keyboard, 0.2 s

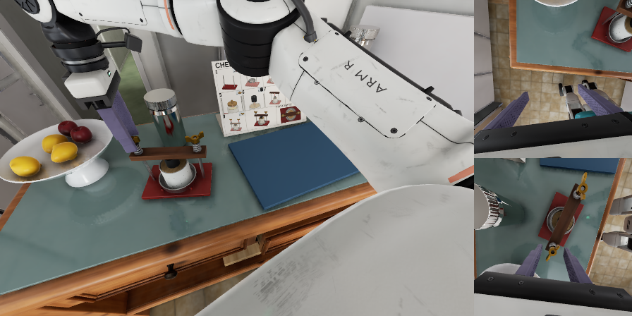R -264 270 327, 0 100 0, 33 0 -94, 56. L -376 226 17, 0 100 0, 86 0 52, 128. Base. Head -31 46. Camera 455, 0 72 69, 100 0 0

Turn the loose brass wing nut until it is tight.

R> q24
